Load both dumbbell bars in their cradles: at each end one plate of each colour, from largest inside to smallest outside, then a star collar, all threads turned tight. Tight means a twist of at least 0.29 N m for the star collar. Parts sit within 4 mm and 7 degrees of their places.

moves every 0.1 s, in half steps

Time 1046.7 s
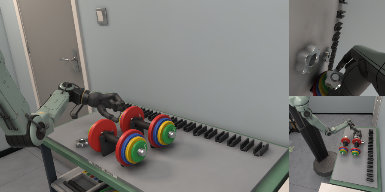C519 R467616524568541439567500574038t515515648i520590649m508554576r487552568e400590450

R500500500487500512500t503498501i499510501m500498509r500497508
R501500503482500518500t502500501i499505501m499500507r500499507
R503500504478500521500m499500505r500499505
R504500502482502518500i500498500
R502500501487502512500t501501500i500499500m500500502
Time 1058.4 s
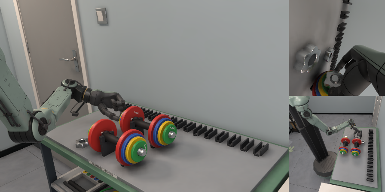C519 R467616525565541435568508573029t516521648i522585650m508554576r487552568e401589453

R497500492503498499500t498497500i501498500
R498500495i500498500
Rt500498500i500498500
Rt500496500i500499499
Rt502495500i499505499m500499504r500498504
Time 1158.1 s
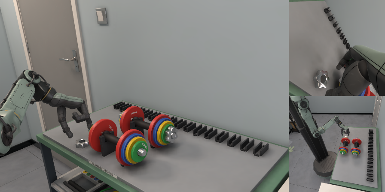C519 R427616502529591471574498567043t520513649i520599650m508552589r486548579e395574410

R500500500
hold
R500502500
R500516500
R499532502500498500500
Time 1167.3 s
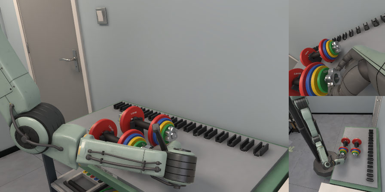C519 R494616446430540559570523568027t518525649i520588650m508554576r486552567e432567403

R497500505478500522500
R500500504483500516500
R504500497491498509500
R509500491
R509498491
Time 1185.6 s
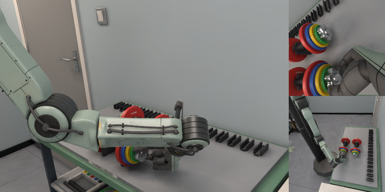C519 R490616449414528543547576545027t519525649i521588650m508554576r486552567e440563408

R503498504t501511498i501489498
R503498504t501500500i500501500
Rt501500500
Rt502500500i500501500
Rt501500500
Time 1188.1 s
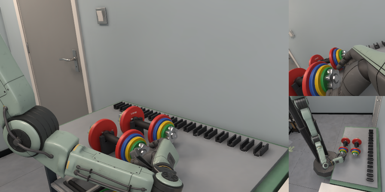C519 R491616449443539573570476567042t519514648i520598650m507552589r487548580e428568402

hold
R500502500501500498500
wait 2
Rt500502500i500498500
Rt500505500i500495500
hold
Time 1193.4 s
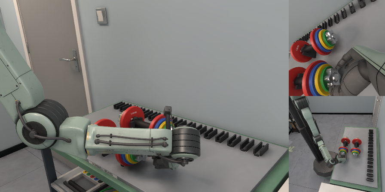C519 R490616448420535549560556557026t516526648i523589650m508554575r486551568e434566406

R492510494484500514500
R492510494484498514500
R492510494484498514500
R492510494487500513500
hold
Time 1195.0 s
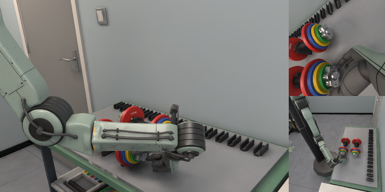C519 R490618447416531544552570549035t517520648i523596650m508554577r487551569e437565407

Ri496508499m500499510r500497508
Rt502497500i498502499m500500507r500499507
Ri499498500m500501505
R507496499i500497500
R521484497i500497500m500500502r500500501
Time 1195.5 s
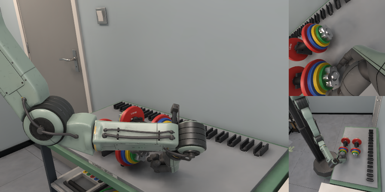C519 R490617447416531544551570549045t520513648i520601650m508553588r487548579e438565407

R530474490498504495500
R527468482497510487500
R518462478496516480500
R510460480496520478500
R505454485498522477500
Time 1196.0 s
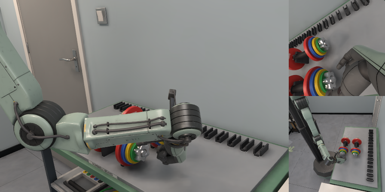C519 R497607443428545554568562539044t520513648i520599649m508552589r487548579e433567406

R504440488502522479500
R501428494505520482500
R499422497505516485500
R498428499505512489500
R498446499505508494500
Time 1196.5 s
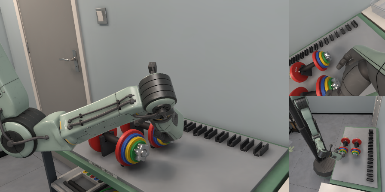C519 R498590442445553565582550529044t520513648i520599649m508552589r487548579e422570405

R498468499506504496500
R500486500
hold
hold
hold
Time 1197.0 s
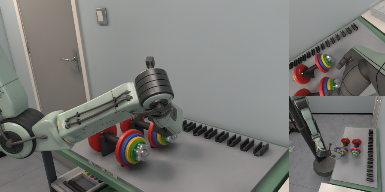C519 R498586442447552567583548528044t520513648i520599649m508552589r487548579e421570405

hold
hold
hold
hold
hold
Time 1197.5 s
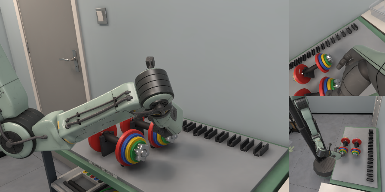C519 R498586442447552567583548529044t520513648i520599649m508552589r487548579e421570405

done
